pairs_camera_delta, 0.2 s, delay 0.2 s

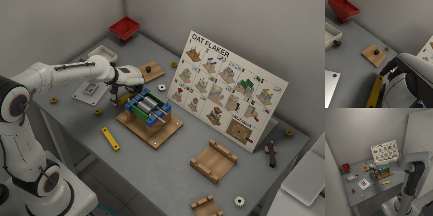R -139 -56 1605, 2 62 78, 73 -54 41, 76, tips 21 0 177, 21 131 178, 9 63 90, -14 59 81, -31 59 73. Base. Camera 2101, -2 -63 -78

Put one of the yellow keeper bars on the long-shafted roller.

position x=+7 y=-38 z=-75 rotation rx=+0.0 ry=-1.4 rz=-1.2 grip=-14 thumb thumb_x=+1 thumb_y=+23 thumb_z=+1 index index_x=+1 index_y=-21 index_z=+0 middle middle_x=+0 middle_y=+1 middle_z=-1 ring ring_x=+0 ring_y=+3 ring_z=-1 little little_x=+0 little_y=+1 little_z=-1 | base forward=+0 left=+0 turn_left=+0.0
